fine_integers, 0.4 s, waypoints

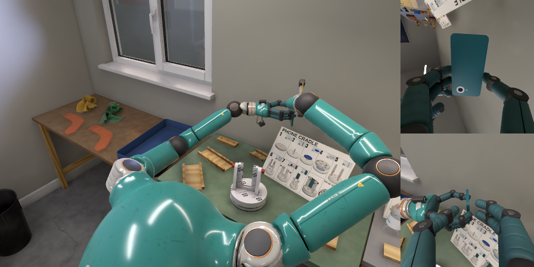R 696 -80 397, 83 38 -41, 45 -89 8, 29, tips 0 -23 145, 12 23 147, -12 22 146. L 745 -54 344, 45 -89 6, 89 45 5, 51, tips 0 34 145, 12 -34 146, -12 -33 147. Base. Camera -294 -351 855, 69 51 -52, 59 -81 -2
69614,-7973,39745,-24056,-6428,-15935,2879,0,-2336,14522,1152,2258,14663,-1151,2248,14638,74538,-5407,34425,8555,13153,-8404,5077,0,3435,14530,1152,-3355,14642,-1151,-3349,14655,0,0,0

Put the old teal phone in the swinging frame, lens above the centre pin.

74254,-6006,37375,-24157,-6382,-15729,2857,0,-2344,14520,1152,2284,14658,-1152,2254,14633,74516,-5409,34414,8579,13146,-8387,3581,0,1863,14209,1152,-2090,14418,-1152,-2070,14438,5,-2,0
